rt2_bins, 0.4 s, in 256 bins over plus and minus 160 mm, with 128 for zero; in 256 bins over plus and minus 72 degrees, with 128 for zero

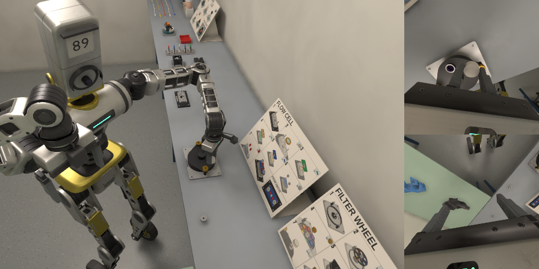R 327 -236 1313, 0 0 -100, 0 100 0, 110. L 382 290 940, 0 0 -100, 8 -100 0, 34. Base. Camera 769 -427 1833, -38 62 -68, 84 55 3

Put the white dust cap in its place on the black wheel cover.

0 128 128 128 128 128 128 0 102 165 118 128 128 136 254 128 128 128
